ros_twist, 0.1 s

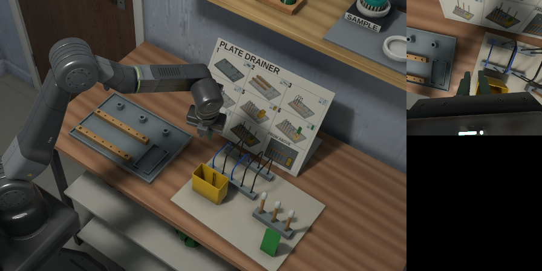R 545 -336 189, 20 11 -97, 29 -96 -5, 16. Base. Camera -339 -870 1429, 54 33 -77, 56 -83 4

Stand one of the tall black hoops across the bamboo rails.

twist: {linear: {x: 0.074, y: -0.226, z: 0.012}, angular: {x: 0.10, y: -0.23, z: -0.68}}
gripper: {position: 0.016}
cmd_vel: {linear: {x: 0.000, y: 0.000}, angular: {z: 0.00}}
